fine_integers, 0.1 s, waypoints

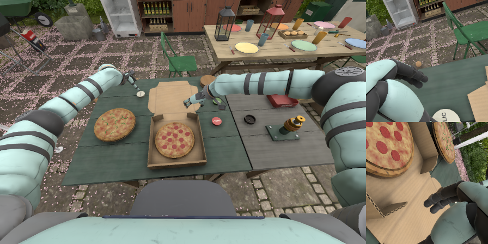R 533 -57 85, 34 3 -94, -8 100 0, 66, tips 13 0 105, 18 78 106, 3 78 105. L 688 277 93, 20 -39 -90, -89 -45 0, 81, tips 13 7 104, 17 -86 105, 3 -86 105. Base. Camera 108 1 568, 56 0 -83, 0 -100 0
53348,-5675,8538,-1116,27936,197,6615,1277,-42,10489,1809,7826,10554,339,7840,10525,68822,27691,9340,24232,-15008,5654,8050,1271,731,10425,1742,-8554,10498,337,-8603,10541,0,0,0

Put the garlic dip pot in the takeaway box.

53348,-5675,7038,-1113,27944,202,5850,1278,258,10489,1809,7426,10554,339,7340,10525,68822,27691,7340,24233,-15000,5658,6928,1271,231,10425,1739,-7847,10511,337,-8103,10541,47,-74,6
